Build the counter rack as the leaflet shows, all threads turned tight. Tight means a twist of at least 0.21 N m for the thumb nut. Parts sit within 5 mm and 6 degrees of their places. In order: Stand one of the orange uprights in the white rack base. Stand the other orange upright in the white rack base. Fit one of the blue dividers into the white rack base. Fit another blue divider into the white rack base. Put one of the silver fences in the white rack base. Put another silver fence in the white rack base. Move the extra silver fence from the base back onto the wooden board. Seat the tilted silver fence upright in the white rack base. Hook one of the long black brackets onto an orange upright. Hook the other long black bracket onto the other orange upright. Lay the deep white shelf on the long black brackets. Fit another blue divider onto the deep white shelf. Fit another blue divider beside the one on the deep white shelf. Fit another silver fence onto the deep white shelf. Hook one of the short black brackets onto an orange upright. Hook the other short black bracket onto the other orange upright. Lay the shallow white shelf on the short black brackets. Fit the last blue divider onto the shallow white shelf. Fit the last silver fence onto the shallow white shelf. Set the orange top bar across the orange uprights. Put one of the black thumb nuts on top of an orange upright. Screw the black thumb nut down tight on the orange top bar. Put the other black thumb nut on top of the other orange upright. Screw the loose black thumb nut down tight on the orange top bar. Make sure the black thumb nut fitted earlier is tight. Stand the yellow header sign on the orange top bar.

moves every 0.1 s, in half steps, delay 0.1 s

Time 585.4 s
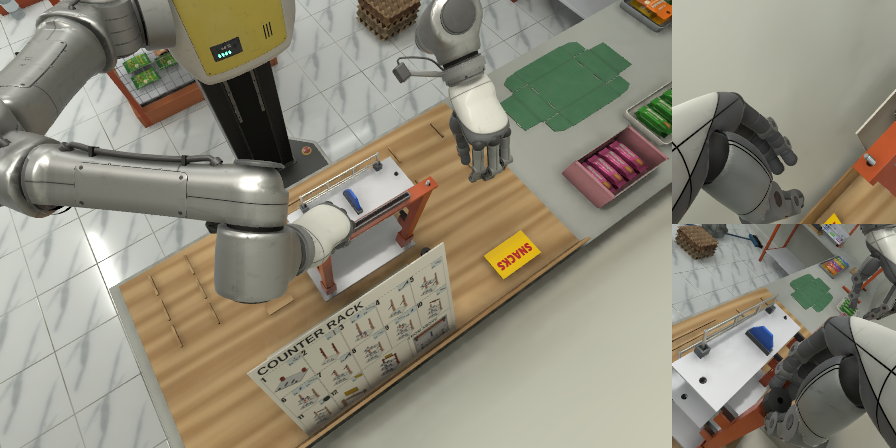C569 R489643293499600500575501566020t515532634i526568635m507567635r489545562e394583303 L555637327523595480469527591024t515470634i525430635m507430636r488429632e568566439

R498498504498598496500t500512497m500496499e455414539
R500498504498592498500t500512497r500502499
R500498504498580498500t500512497e521388565
R500498504498556498500t500512497
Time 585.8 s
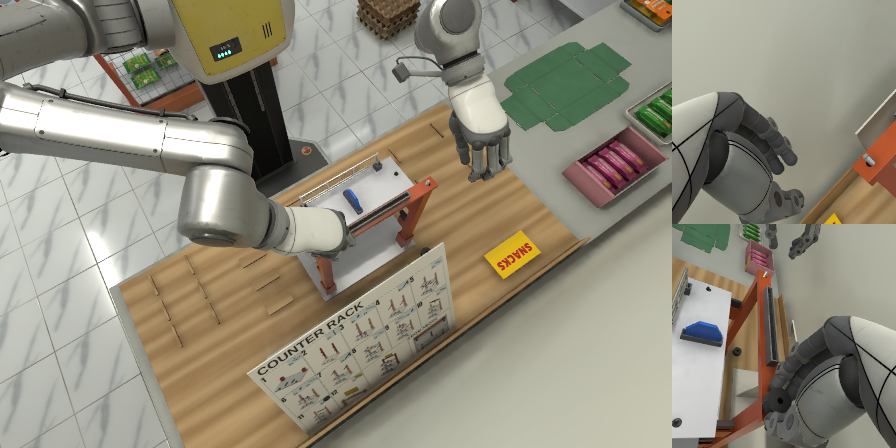C569 R489643293499600500600501503020t515531634i526568635m507567635r489547560e383565311 L554637327523595480469527591024t515470634i525430635m507430636r488429632e568566439

R500498504498536498500t500512496
R500498504498528500500t500512496
R500498504500526500500t500512496
R498496502498526500500t500512497e566444560
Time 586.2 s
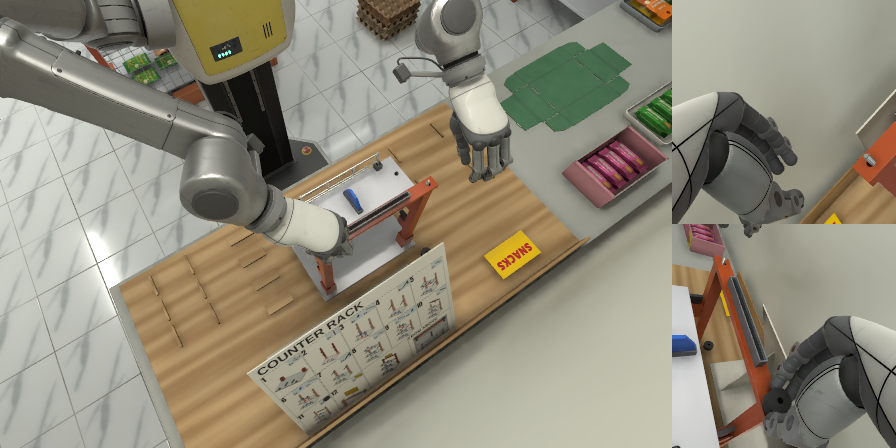C569 R489643293500600500598500478020t515531634i525568635m507567635r489547560e391548323 L555638327523595480469527591024t515470634i525430635m507430636r488429632e568566439

R498496502498526502500t500512497e544466539
R498498504500526502500t500512497
R498502504500546500500t500513497i499493498e456546449
R496500502500576498500t500513497e452570428
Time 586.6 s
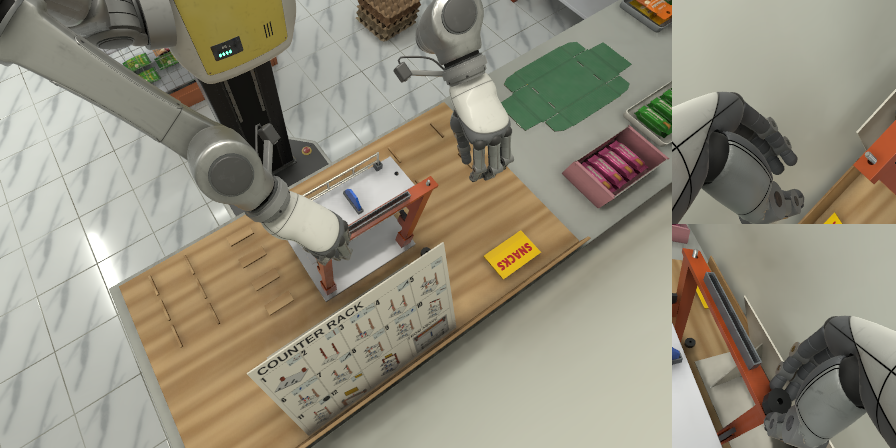C569 R489643294499600500590501457020t515531634i525568635m507567635r489547560e397541331 L555638327523595480469527591024t515470634i525430635m507430636r488429632e568566439

R496496500500596498500t500512497e490560447
R498496502500602498500t500512497
R501498506498602500500t500512496
R503498506498604502500t500513496e607478536
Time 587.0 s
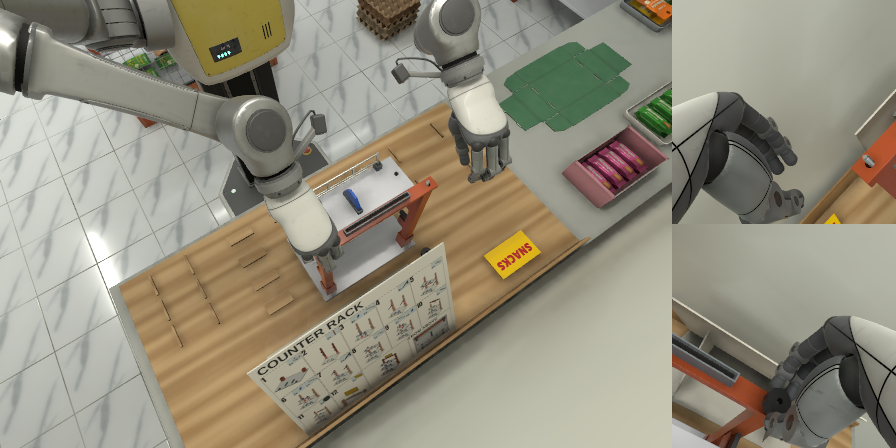C569 R488643293501600501542500409020t515531634i526568635m507567635r489547560e394551322 L554637327523595480469527591024t515470634i525430635m507430636r488429632e568566439

R502498504500602502500t500513496
R500496502500602502500t500513497e612494541
R498498502500602502500t500513497
R498498502500602502500t500513497
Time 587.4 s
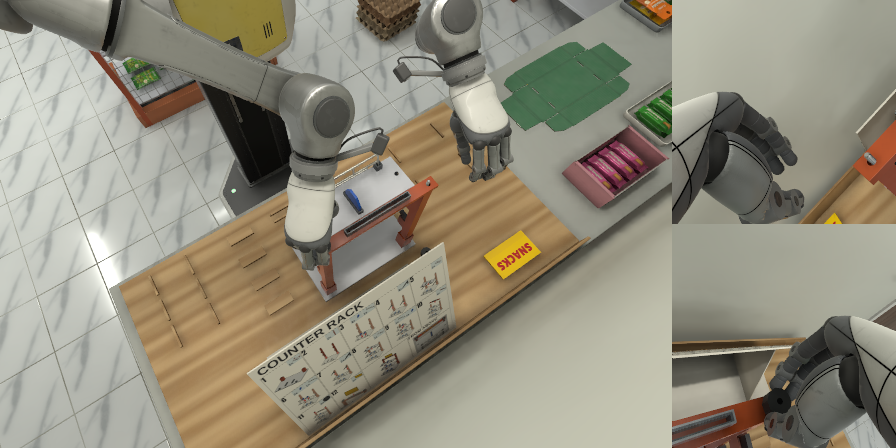C569 R489643293501600500479500402020t515531634i526568635m507567635r489547560e415548329 L555637327523595480469527591024t515470634i525430635m507430636r488429632e568566439

R498496504502602502500t500513496e594534523
R498498504502602502500t500513496
R500498504502590502500t500513496
R498498504502570500500t499512497
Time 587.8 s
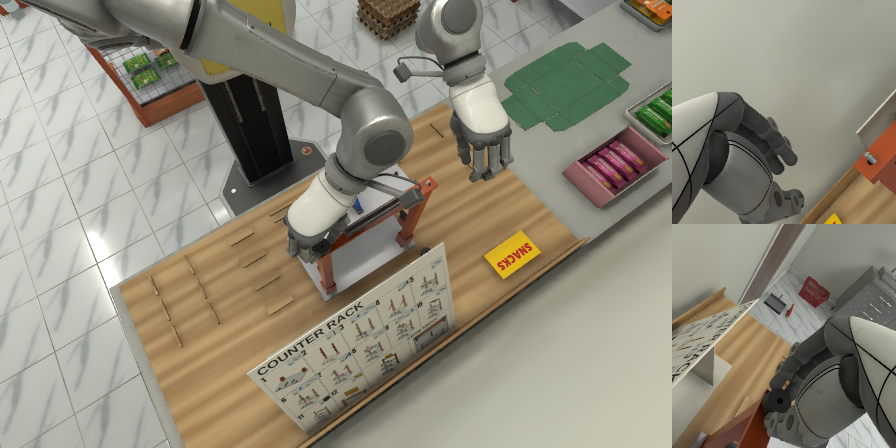C569 R489643293500600499413500450020t515531634i526568635m507567635r489547560e433553334 L555638327523595480469527591024t515470634i525430635m507430636r488429632e568566439

R498496504502542500500t499512497
R498496504500518500500t499512497
Rt499512497
Rt499512497
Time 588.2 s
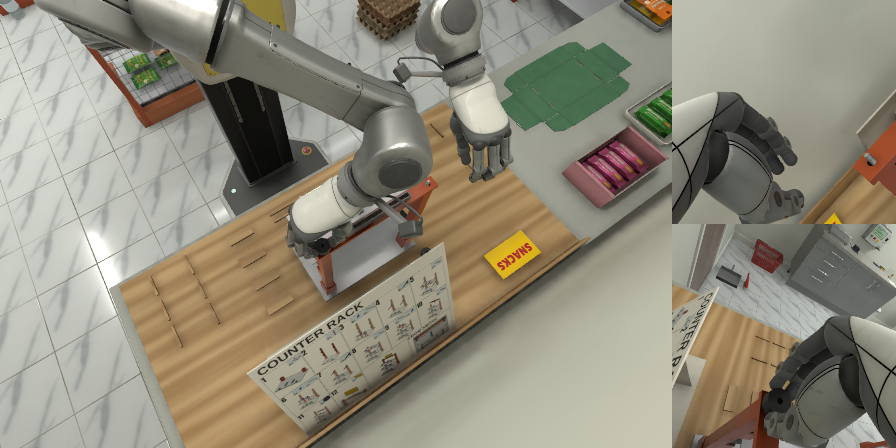C569 R489643293500600499403499474020t515531634i526568635m507567635r489547560e439558334 L555638327523595480469527591024t515470634i525430635m507430636r488429632e568566439

R498498502502500500500t499512497
Rt499512497
R496496502500502500500t500506498i500497499m500498499
R496496502500504500500t500499500i500501500m500501500
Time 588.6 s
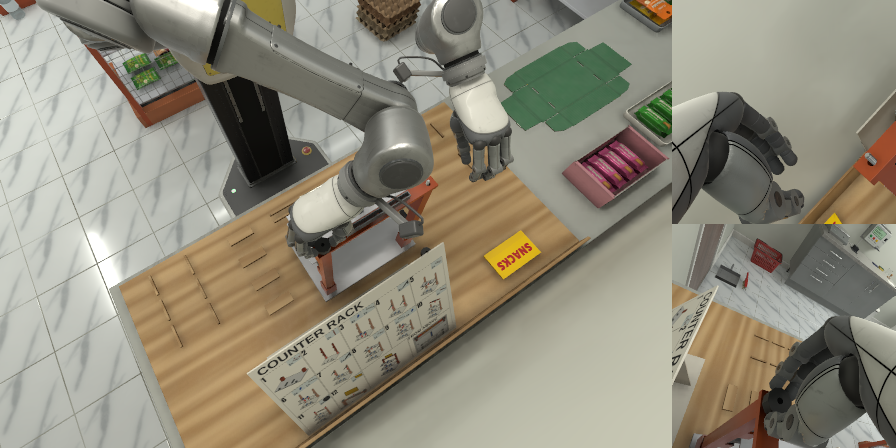C569 R489643294499600500403499474020t515531634i526568635m507567635r489547560e439558334 L555637327523595480469527591024t515470634i525430635m507430636r488429632e568566439

R498498502500490500500
R498498500500466498500e490488501
R496498500500438498500t500499500i500501500m500501500
R494498501500412500500t500498500m500501500
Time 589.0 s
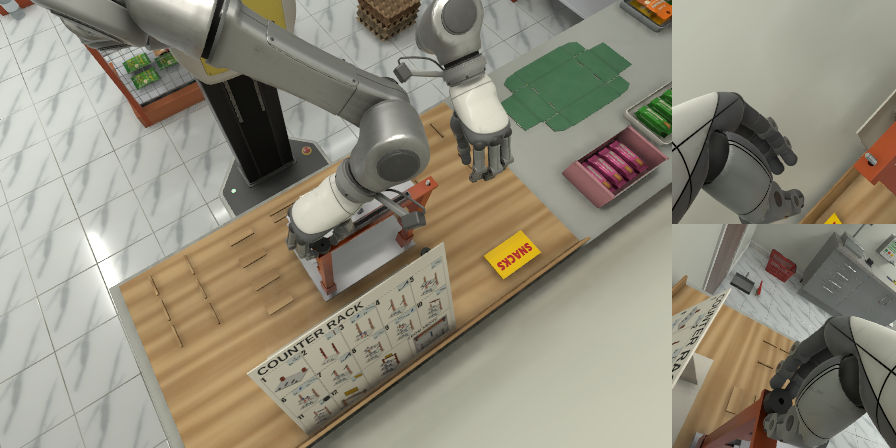C569 R489642293500600500409500459023t515530634i526570636m507569636r489547560e438556334 L555638327523595480469527591024t515470634i525430635m507430636r488429632e568566439

R496498502500396500500t499495500i500504500m500504500
R496498502500392498500t499495500i500504500e420470481
R496498502500392498500t500498500i500504500m500504500r500499503
R496500502500392498500t500501500i500502500r500499505
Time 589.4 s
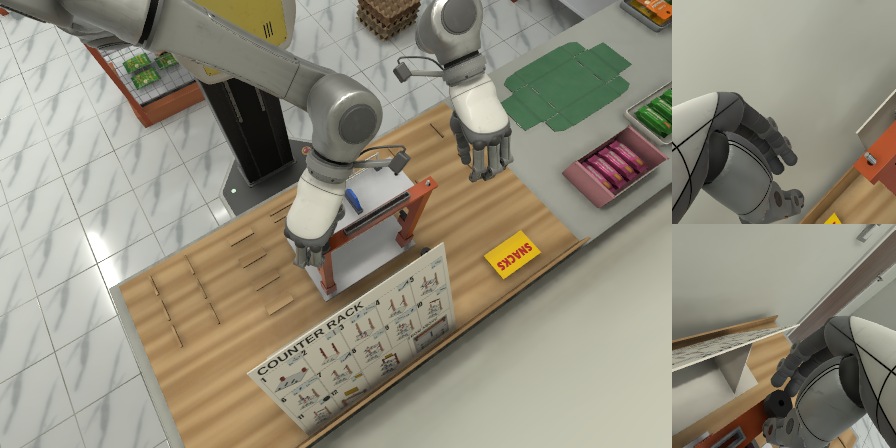C569 R489642293499600500461500408032t514525634i526574636m507573636r489547560e424548332 L555638327523595480469527591024t515470634i525430635m507430636r488429632e568566439

R496500502500392498500r500499506e394508456
R494500499500392498500t500501500r500499506
R496500502502392498500r500498505e388544445
R494500499502392498500r500498504
